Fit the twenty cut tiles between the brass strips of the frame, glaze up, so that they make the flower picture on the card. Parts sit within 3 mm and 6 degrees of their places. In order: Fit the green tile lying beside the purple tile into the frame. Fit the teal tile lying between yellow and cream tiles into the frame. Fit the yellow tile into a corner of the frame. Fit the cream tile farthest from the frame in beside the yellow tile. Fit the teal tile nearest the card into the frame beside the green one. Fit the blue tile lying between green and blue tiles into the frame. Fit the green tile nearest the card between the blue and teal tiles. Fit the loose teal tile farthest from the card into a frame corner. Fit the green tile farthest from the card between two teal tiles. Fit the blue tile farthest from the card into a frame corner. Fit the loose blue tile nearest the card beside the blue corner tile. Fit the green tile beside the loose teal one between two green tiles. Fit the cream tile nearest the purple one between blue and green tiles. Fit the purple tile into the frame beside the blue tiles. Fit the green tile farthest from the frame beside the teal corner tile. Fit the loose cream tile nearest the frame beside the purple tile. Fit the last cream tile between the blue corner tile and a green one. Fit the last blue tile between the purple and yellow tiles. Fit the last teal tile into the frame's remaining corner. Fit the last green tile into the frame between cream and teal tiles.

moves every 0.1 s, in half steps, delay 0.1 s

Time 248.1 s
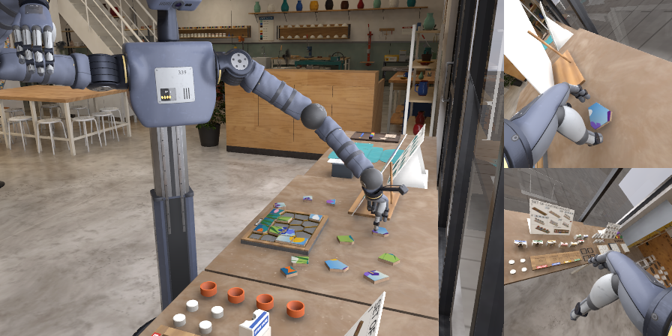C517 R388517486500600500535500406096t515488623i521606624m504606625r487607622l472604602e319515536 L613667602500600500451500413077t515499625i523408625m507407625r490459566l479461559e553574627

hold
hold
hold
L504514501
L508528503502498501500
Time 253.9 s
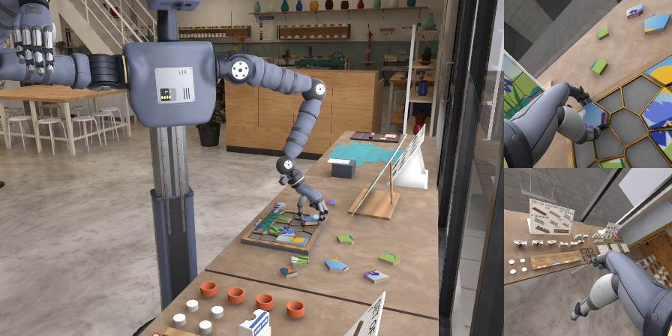C517 R388517486500600500535500406096t515488623i521606624m504606625r487607622l472604602e319515536 L552667616500600500406500533052t515488624i524421626m507421626r490458558l479459552e558553660

hold
L500500500
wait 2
L500500500t500496500i500502500m500502499
Lt500499500i500501500m500501500
Lt500502500i500498500m500498500
Lt500503500i500497500m500497500
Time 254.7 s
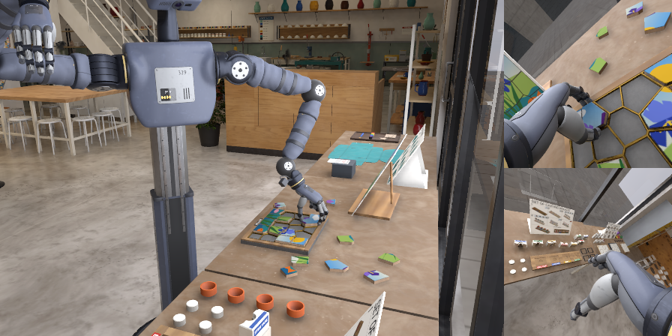C517 R388517486500600500535500406096t515488623i521606624m504606625r487607622l472604602e319515536 L553668616500600500406500533054t515489624i524421626m507420626r490458558l479459552e557554660

Lt500504500i500496500m500496500
Lt500502500i500495500m500495500r500500502l500500502
Lr500501504l500500503
Ll500501503
Lm499500500r500500503l500500503
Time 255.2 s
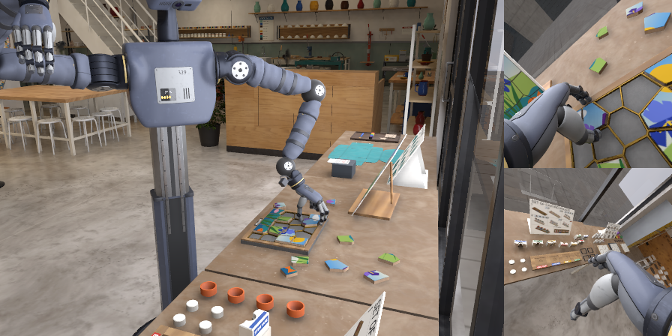C517 R388517486500600500535500406096t515488623i521606624m504606625r487607622l472604602e319515536 L553668616500600500406500533063t515492624i524415626m507414626r490459561l478459555e557554660

Lr500500503l500500502
Lt500499500l500500502
Lr500500502
Lr500500502
L500488500t500507500i500493500m500493500l501501501
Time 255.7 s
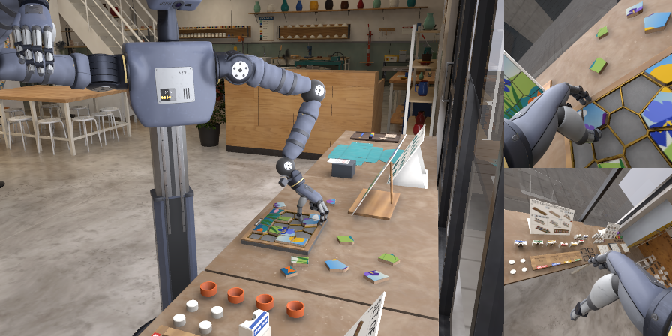C517 R388517486500600500535500406096t515488623i521606624m504606625r487607622l472604602e319515536 L553668616500600500406500533062t515492624i524415626m506414626r490459565l478460558e557554660

L501470498500502500500r500501501
L505448491500510500500
L513428481500522500500l500501501
L521422471500534500500
L526428463499546502500
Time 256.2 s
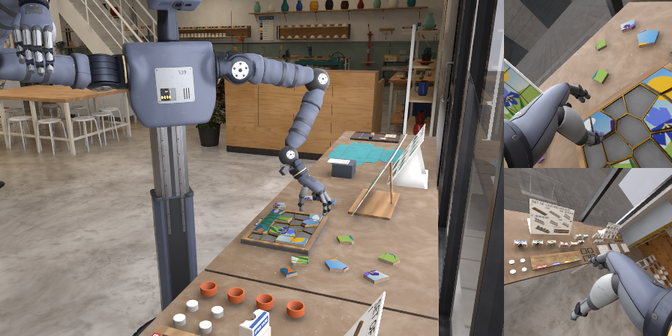C517 R388517486500600500535500406096t515488623i521606624m504606625r487607622l472604602e319515536 L555653612501600500412500548076t515499624i524408626m506408626r490460566l478461559e561539659

L528438457499552502500
L531448454500556500500
L532458452500558500500
L528464451499558502500
L522468451499560502500
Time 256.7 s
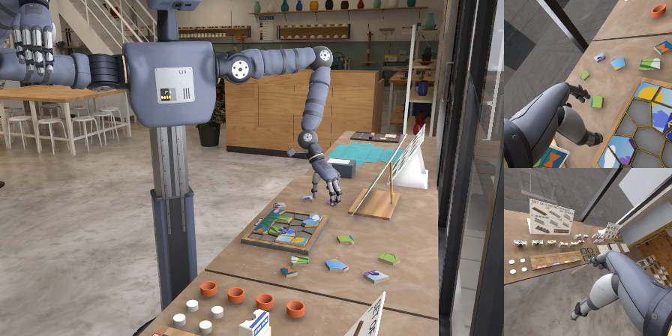C517 R388517486500600500535500406096t515488623i521606624m504606625r487607622l472604602e319515536 L563640601500600500443500582076t515499624i524408626m506408626r490460566l478461560e562523658

L513472447498562499500
L503480446498562499500
L492488446500560500500
L480494444500560500500
L467502444499560502500
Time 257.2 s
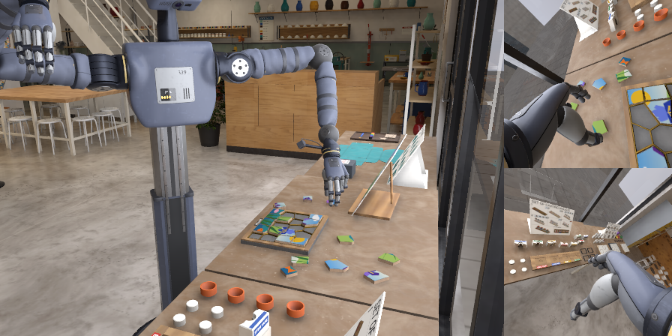C517 R388517486500600500535500406096t515488623i521606624m504606625r487607622l472604602e319515536 L563635586501600500503500600076t515499624i524408626m506408626r490460566l478461560e562524658

L459508443499558502500
L454514445500556500500
L453520447500556500500
L454524450500556500500
L458526451500558500500e488598464
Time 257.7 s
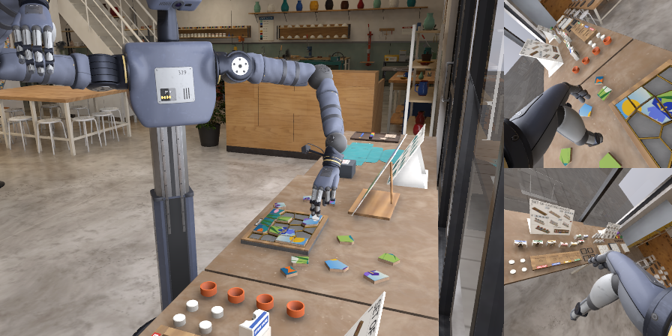C517 R388517486500600500535500406096t515488623i521606624m504606625r487607622l472604602e319515536 L552638572500600500550500587076t515499624i524408626m506408626r490460566l478461560e562540655

L463530450499558502500
L464536453499558502500
L468538454500558500500
L471540456503558499500
L473544456500560500500
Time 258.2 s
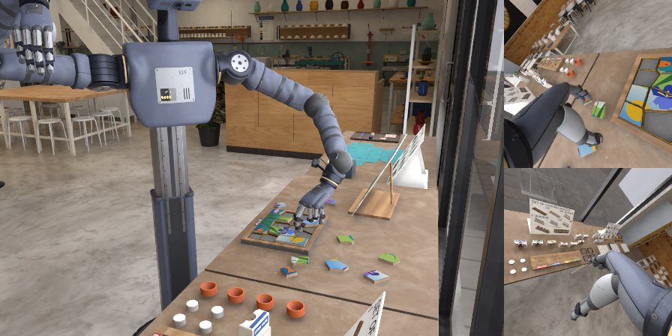C517 R388517486500600500535500406096t515488623i521606624m504606625r487607622l472604602e319515536 L542649558500600500590500543076t515499624i524408626m506408626r490460566l478461560e556568636

L475548457500558500500
L476550460501556498500
L479550463501550498500
L483550471500540500500
L488542481500528500500
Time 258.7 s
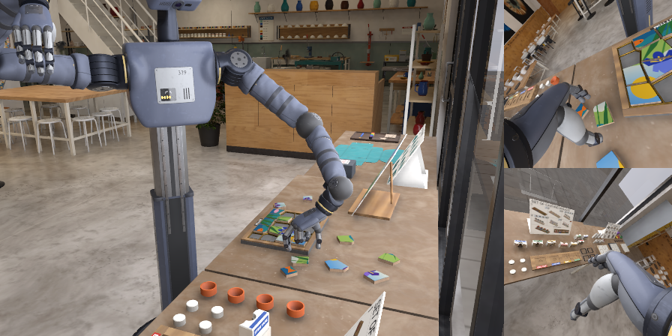C517 R388517486500600500535500406096t515488623i521606624m504606625r487607622l472604602e319515536 L537661548500600500600500498076t515499624i524408626m506408626r490460566l478461560e548578615

L493534489500516500500
L499522497
L499510502501502498500
hold
hold
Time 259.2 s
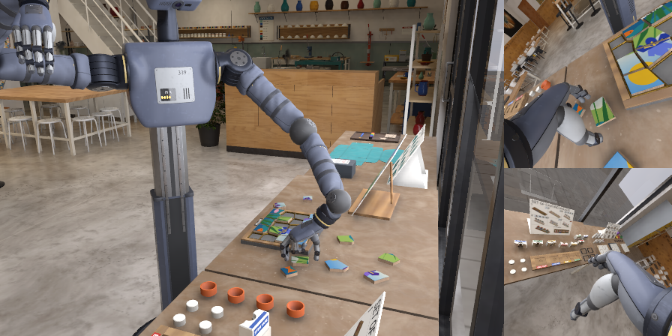C517 R388517486500600500535500406096t515488623i521606624m504606625r487607622l472604602e319515536 L536668546500600500599500487076t515499624i524408626m506408626r490460566l478461560e542581604

hold
L499500508
L498500518500502500500
L498502523500504500500
L499506521500504500500
